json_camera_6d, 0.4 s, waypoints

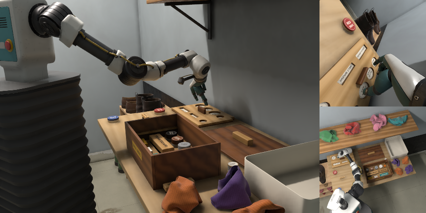R 201 -28 1527, 37 85 36, -34 -24 91, 56, tips 15 -1 124, 15 96 125, 6 43 74, -10 40 66, -22 39 59. Base. Camera 476, -6 -96 -27
{"arm": {"position": [0.201, -0.028, 1.527], "rotation": [-0.863, 0.463, -0.200, -0.339, -0.239, 0.910], "gripper": 0.056, "thumb": [0.015, -0.001, 0.124], "index": [0.015, 0.096, 0.125], "middle": [0.006, 0.043, 0.074], "ring": [-0.010, 0.040, 0.066], "little": [-0.022, 0.039, 0.059]}, "base": [0.000, 0.000, 0.000]}

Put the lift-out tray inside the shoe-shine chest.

{"arm": {"position": [0.204, 0.011, 1.539], "rotation": [-0.863, 0.464, -0.200, -0.340, -0.240, 0.909], "gripper": 0.056, "thumb": [0.015, -0.002, 0.124], "index": [0.015, 0.096, 0.125], "middle": [0.006, 0.044, 0.074], "ring": [-0.010, 0.040, 0.066], "little": [-0.022, 0.039, 0.059]}, "base": [0.000, 0.000, 0.001]}
